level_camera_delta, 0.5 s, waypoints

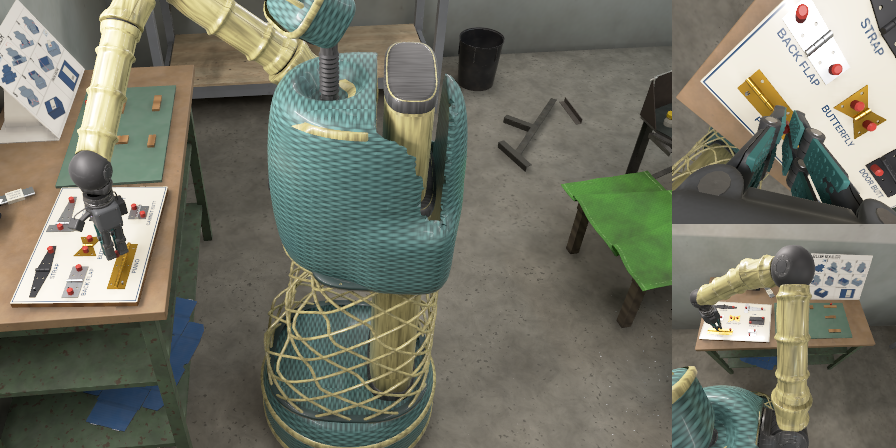R -523 1129 1173, 0 100 0, -59 0 81, 8. Base. Camera 1208, 0 67 74, 100 0 0

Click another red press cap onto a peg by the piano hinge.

R519508444500498500497 B500500500
